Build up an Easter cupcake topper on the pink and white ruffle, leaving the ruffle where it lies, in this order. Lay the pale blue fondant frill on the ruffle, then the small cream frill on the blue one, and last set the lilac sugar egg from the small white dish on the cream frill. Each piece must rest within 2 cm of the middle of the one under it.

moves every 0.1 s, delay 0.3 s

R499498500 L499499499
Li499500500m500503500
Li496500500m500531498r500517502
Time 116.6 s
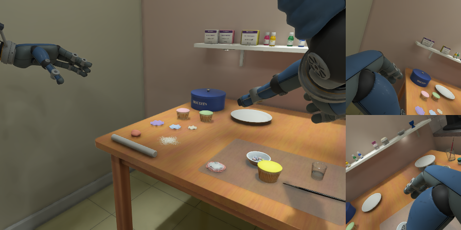C520 R567539388473554580596506529154t526483696i537667699m507668700r478668694e486425335 L401542500583554486474516405153t526517696i537333699m507332700r478331694e345421435

R498498499 Li493500499m501569477r500566490
Li492500499m503583440r502592454
Li494499499m503558434r504575417
Lm502523456r504532430
Li499500500
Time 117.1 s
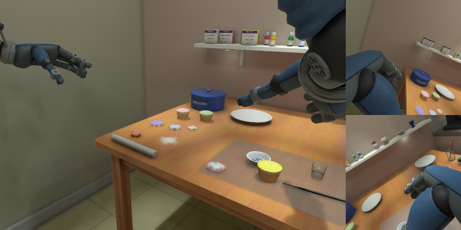C520 R567539388473554579596506529154t526483696i537667699m507668700r478668694e486425335 L401542500583554486474515405129t526517696i531334698m508391684r478383689e345421435

Lm501501491r500500490
Lt500499500i500501500m501500493
L505502500500499501500t500491502i500509503r500500499
L515507501499497502500t500485502i500513502m500500498
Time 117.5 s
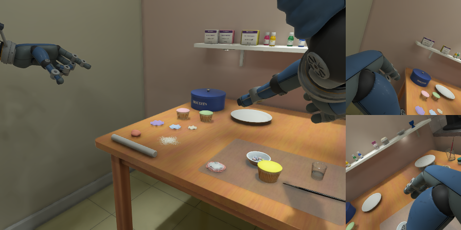C520 R567539388473554580596506529154t526483696i537667699m507668700r478668694e486425335 L401542500583554486474516405110t527518696i527332697m510430626r482435608e345421435

L529513502498495504500t500487501i500517501
R500499499 L540518503497494505500i500511500
L547521503497492507500t500497500i499511500e552512480
L550523503497491508500i499512500e557515475
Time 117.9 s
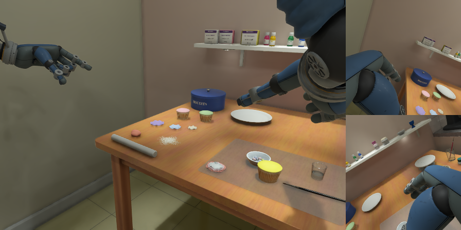C520 R567538388473554580596506529154t526483696i537667699m507668700r478668694e486425335 L404544500582556488476514404094t526507698i527345700m511430620r482436607e350422433

L552524503498491508500t500496498i500511500e554516474
L552525504497491508500t500490500i500511500e539514481
L552525505497490508500t500488500i500512500e528512488
L552524505497490508500t500488500i500511500e520511494
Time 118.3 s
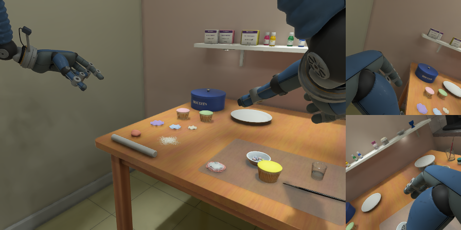C520 R567539388473554580596506529154t526483696i537667699m507668700r478668694e486425335 L422553502578562492484508402080t527501698i526362700m511430620r482436607e368426425

L552524504498490508500t500489500i500512500e520514498
R498498500 L552524504498491508500t500489500i501512500e523518498
L553524504497491508500t500489500i501513500e530523495
L553524504497491508500t500490500i501506500e537528490
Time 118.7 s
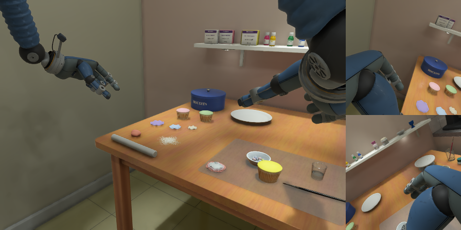C520 R567539388473554580596506529154t526483696i537667699m507668700r478668694e486425335 L442563504572569498494502400058t527487698i526376700m511430620r482436607e375429423

L552523504498491507500t500490500i500506500e543532485
L549522503498492507500t500489500i500504500e548536479
L542518502498493506500t500487500e545536476
L531512501499495504500t500495499i501506499r500500499e537531478
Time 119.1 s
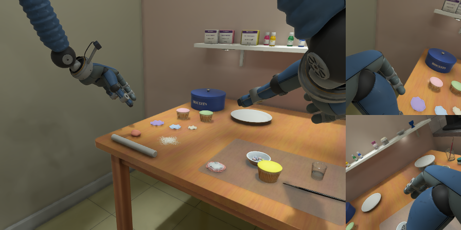C520 R567539388473554580596506529154t526483696i537667699m507668700r478668694e485425335 L461574507564576502506498400038t527473698i528388700m511430619r482436607e385437420

L521508501500496503500t501487498i502514497m500500496r500499496e525525487
L514505501501497502500t500498500i500502500m499500500r500499500e516519496
Lt500490499i500506499m500500498r500500498
Lt499502501i498492501m500500503r500501502
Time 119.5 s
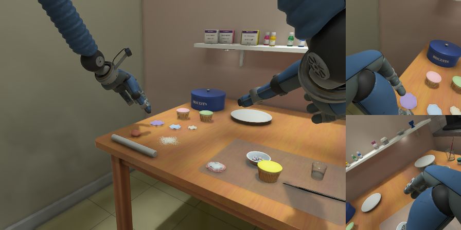C520 R567539388473554579596506529154t526483696i537667699m507668700r478668694e485424335 L476581508558581504514495401023t527461698i528395699m511430619r482436606e397446413

L499498500i499493501m500500502
Lr500500502
hold
L498499500
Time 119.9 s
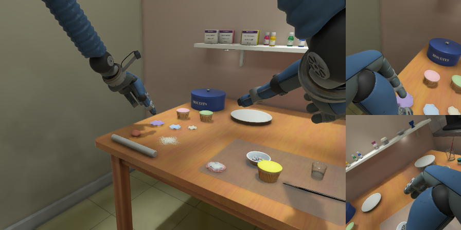C520 R567539388473554580596506529154t526483696i537667699m507668700r478668694e485424335 L479582508557582506516496401016t527455697i528397699m511430619r482436605e398448412

hold
L497498500
L496497500
hold
hold
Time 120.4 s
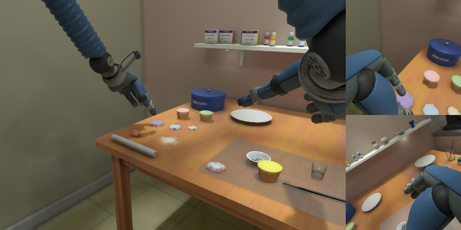C520 R567539388473554580596506529154t526483696i537667699m507668700r478668694e485424335 L479582508557582506516496401020t526458698i528393700m511430620r482435607e398448413

hold
L509505501e509515503
L520511502e512524507
L532519503e516534511
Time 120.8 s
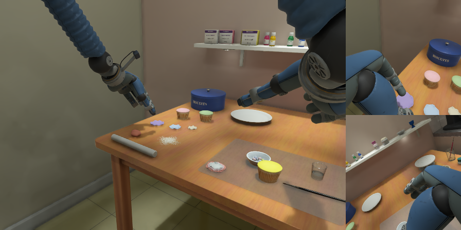C520 R567539388473554580596506529154t526483696i537667699m507668700r478668694e485424335 L478582508557582506516496401020t526458698i528393700m511430620r482435607e398447413

L537522504e517540513
L539525503e517544515
L537525503e514545517
L530523501e508540521
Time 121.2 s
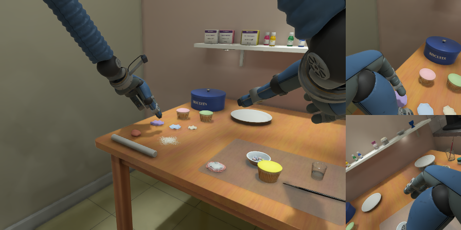C520 R567539388473554580596506529154t526483696i537667699m507668700r478668694e485424335 L489588509557582505516495401020t526458698i528393700m511430620r482435607e401456417

L521519501e501534525
L512515501e498527523
L505511501e497522520
L501506500
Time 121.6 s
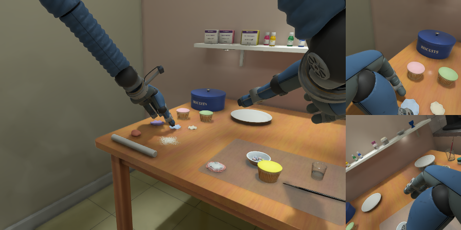C520 R567539388473554580596506529154t526483696i537667699m507668700r478668694e485424335 L501598510556583505516496401020t526458698i528393700m511430620r482435607e404468423

hold
hold
Li499498500
Lt500501500i499497500
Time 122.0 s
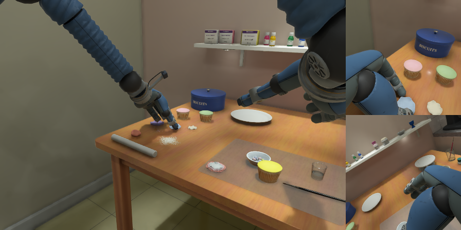C520 R567539388473554580596506529154t526483696i537667699m507668700r478668694e485424335 L503600511557582507516497401020t526458698i528394700m511430620r482435607e403471426

Lt500495500i499501501
L498502498i500502501e498509509
L499500497t500495500i500503501e496508512
Lt500496500i501505500
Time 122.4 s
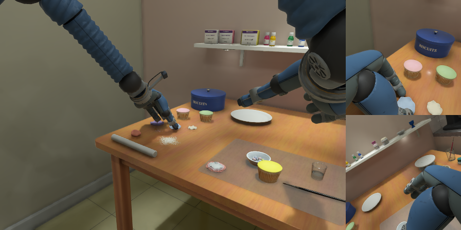C520 R567539388473554580596506529154t526483696i537667699m507668700r478668694e485425335 L503600511557582507516497401019t526457698i528394699m511430620r482435607e403471427

Lt500496500i501506500
Lt500496500i501507500
L497500498t499501500i500506500
Li500507500
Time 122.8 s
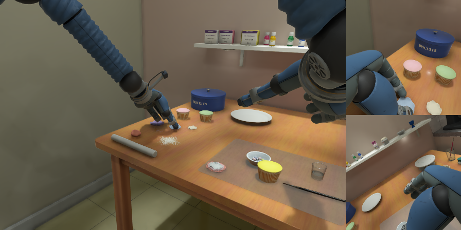C520 R567539388473554579596506529154t526483696i537667699m507668700r478668694e485425335 L503600511557582507516497401010t527451698i529399700m511430620r482435607e402471428

Lt499502500i500507500
Li501507500
Lt500496499i501504498m500500499r500500499
Lm500500495r500500496
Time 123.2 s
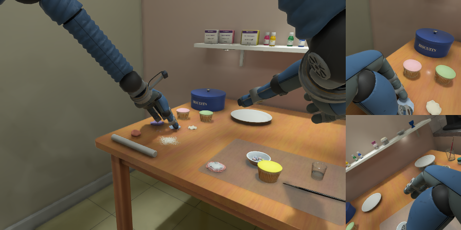C520 R567539388473554580596506529154t526483696i537667699m507668700r478668694e485424335 L503600511557582506516496401007t527451698i529406701m511430620r482435607e402470429

Lm500501495r500500495
Lm500501495r500500495
Lm500500496r500499496
L497494499m500499496r500499497
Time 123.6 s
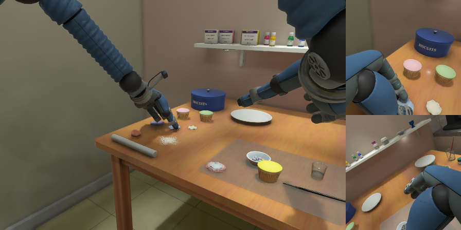C520 R567539388473554580596506529154t526483696i537667699m507668700r478668694e485424335 L503600511557582506516496401006t527451698i530407700m511430616r482435603e402470429

L498488499e494500509
L498478497500501500500e487493514
L498471494500502500500m500500499e481487518
L500465485500504500500e475482521
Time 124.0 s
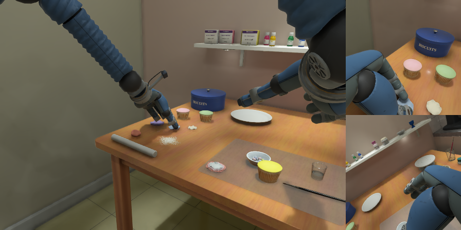C520 R567539388473554580596506529154t526483696i537667699m507668700r478668694e485424335 L503599510557582506516496401006t527450698i530408700m511430611r482434599e401469429

L502460475499506499500r500500499e474478519
L505465461499508499500e481477506
L506473450499509500500e492479493
L508485443499509500500e496487494
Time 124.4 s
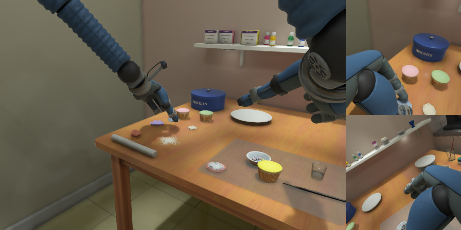C520 R567539388473554579596506529154t526483696i537667699m507668700r478668694e486424334 L504587506557582505513497401005t527450698i530408700m511430610r482434598e393460434

L509492441499509500500e496495501
L508499440499509500500e498499501
L508502440499509500500
L508503440499509500500
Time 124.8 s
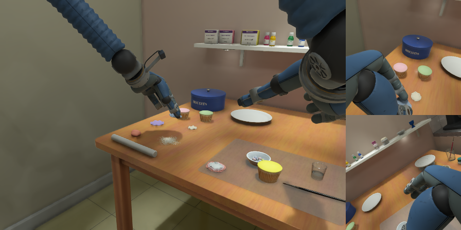C520 R567539387473554580596506529154t526483696i537667699m507668700r478668694e486424334 L507580486557582499502497400005t527450698i530408700m511430610r482434598e389451432

L509503439498509500500e504507502
L509502440498509500500e503509506
L508503441498509500500
L508503443499509499500e507510500
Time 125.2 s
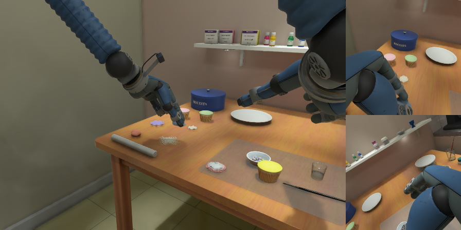C520 R567539388473554579596506529154t526483696i537667699m507668700r478668694e485424335 L510581463557582493492497400005t527450698i530408700m511430610r482434598e390450429

L508503444499508499500e506514505
L507502452499507500500e506514505
L505500462499506500500e507510500
L502500477e506506498
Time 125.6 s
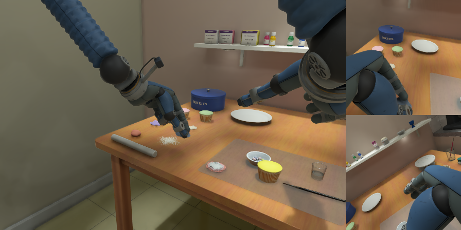C520 R567539388473554579596506529154t526483696i537667699m507668700r478668694e485424335 L513582442556582487482497402005t527450698i530408700m511430610r482434598e391451429

L500499489e504506500
Le502505502
hold
L498499500499501499500
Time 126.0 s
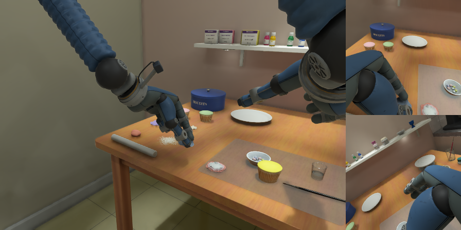C520 R567539388473554580596506529154t526483696i537667699m507668700r478668694e485424335 L515582431555582485477497403005t527450698i530408700m511430610r482434598e393453428

hold
hold
L509501497e508515503
L520505495e512528507
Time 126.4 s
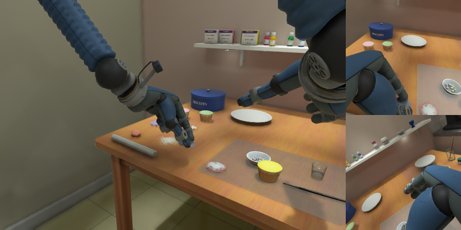C520 R567539388473554580596506529154t526483696i537667699m507668700r478668694e485424335 L515583431555582483476496403005t527450698i530408700m511430610r482434598e392453429

L532511492e517544512
L537515490e521550508
L537518490e521554507
L533519490500500499500e521552502
